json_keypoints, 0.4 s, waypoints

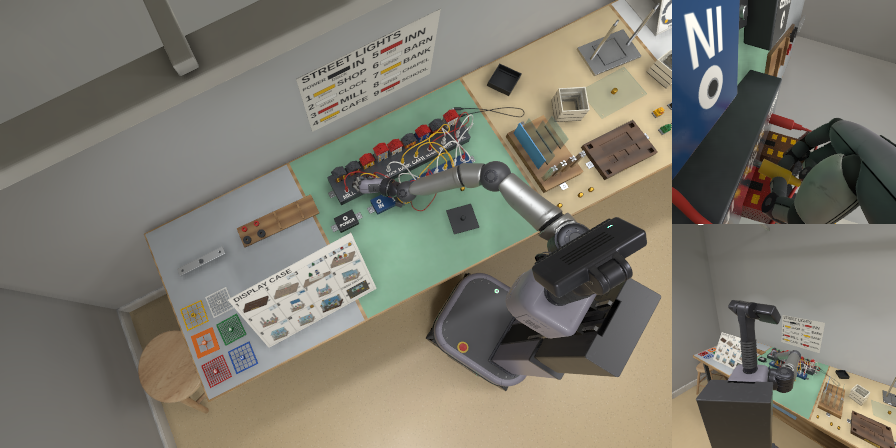R 735 -89 62, 75 -37 -55, 55 81 22, 0, tips 13 30 90, 16 47 91, 5 38 53, -8 36 47. Base. Camera 331 388 1687, 22 -17 -96, -82 -56 -9
{"arm": {"points": [644.7, -44.6, 128.0, 729.0, -96.8, 59.7, 740.3, -80.4, 64.1], "thumb": [12.9, 29.5, 89.7], "index": [15.7, 46.5, 90.9], "middle": [5.2, 38.5, 52.5], "ring": [-8.3, 35.9, 47.1]}, "base": [0.0, 0.0, 0.000]}

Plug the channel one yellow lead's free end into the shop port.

{"arm": {"points": [642.1, -40.9, 116.7, 726.1, -92.6, 47.7, 737.2, -76.5, 52.0], "thumb": [17.3, 49.6, 76.7], "index": [19.7, 26.5, 76.9], "middle": [5.2, 38.4, 52.6], "ring": [-8.4, 35.9, 47.2]}}
